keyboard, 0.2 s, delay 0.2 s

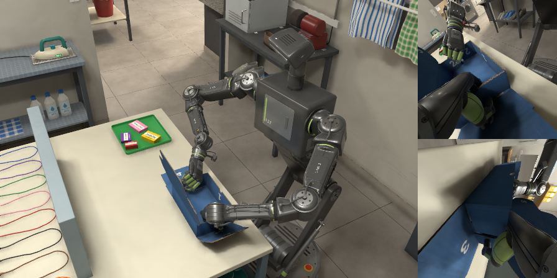R -112 1149 1195, -71 63 -32, 41 0 -91, 0, tips 16 35 107, 20 49 105, 7 46 61, -10 43 56, -22 42 51. L 33 1172 1014, 14 99 4, 28 0 -96, 0, tips 21 -37 105, 19 -51 107, 6 -45 61, -10 -43 56, -22 -42 50. Base. Camera 1180, 0 60 80, 100 0 0

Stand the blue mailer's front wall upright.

R> d1 s2 k1 e3 j3
